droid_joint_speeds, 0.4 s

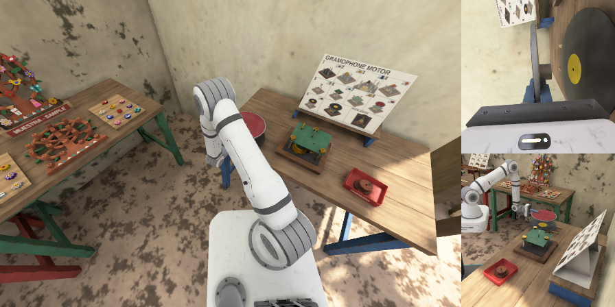R joints -30 56 120 67 -88 87, 598 71 112, 80 -60 -1, -1 1 -100, 8. Torso joints 539. Base. Camera -3 147 740, 58 -2 -81, -4 -100 0

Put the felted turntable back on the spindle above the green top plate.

[0.17, -0.10, 0.17, -0.02, -0.04, 0.07, 1.00, 0.000, 0.000, 0.000, 0.000]
